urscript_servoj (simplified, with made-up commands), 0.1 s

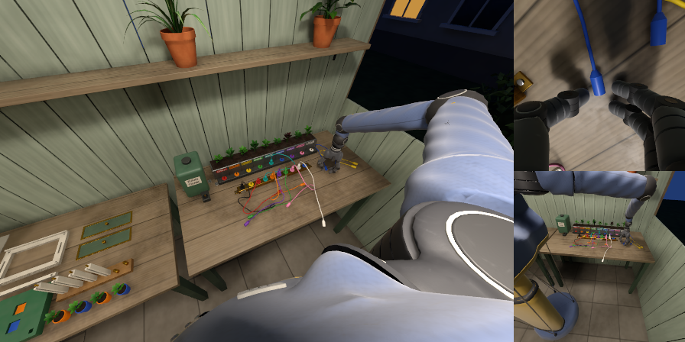R joints 83 67 -123 71 -52 8 -131, 661 -791 862, -1 -1 -100, -66 -75 1, 28, tips 0 -25 176, 15 26 178, -15 24 177. Torso joints 923. Base. Camera 128 -42 1736, 61 -26 -75, -40 -92 0
servoj([1.4538, 1.1676, -2.1439, 1.2436, -0.9095, 0.1482, -2.2822])
rq_move(209)
set_thumb([0.000, -0.025, 0.176])
set_index([0.015, 0.026, 0.178])
set_middle([-0.015, 0.024, 0.177])
set_torso([0.923])
set_base([0.000, 0.000, 0.0000])

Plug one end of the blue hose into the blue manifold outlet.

servoj([1.4511, 1.1648, -2.1443, 1.2394, -0.9080, 0.1508, -2.2827])
rq_move(187)
set_thumb([0.000, -0.033, 0.178])
set_index([0.015, 0.030, 0.179])
set_middle([-0.015, 0.029, 0.178])
set_base([0.000, 0.000, 0.0002])
